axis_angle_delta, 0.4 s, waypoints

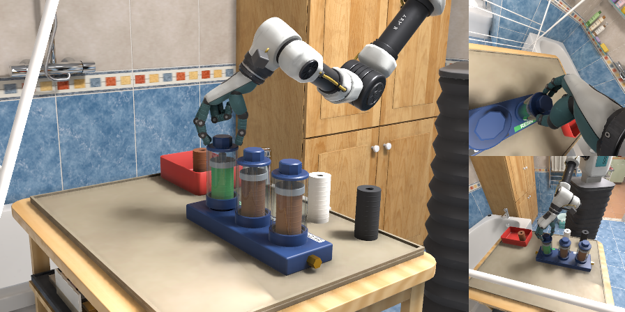R 497 -485 992, 0 0 -100, 37 -93 0, 49, tips 14 14 125, 24 78 126, 6 79 125, -10 40 61, -21 40 55. Base. Camera 1429 112 1244, -83 -50 -25, -52 85 0

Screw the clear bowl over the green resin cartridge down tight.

rotation: 0.01 0.00 1.00 52.8; thumb: 0.1 0.1 0.0; index: 0.0 0.0 0.0; middle: 0.0 0.0 0.0; ring: 0.0 0.0 0.4; little: 0.0 -0.1 0.4
base: 0.0 0.0 0.0
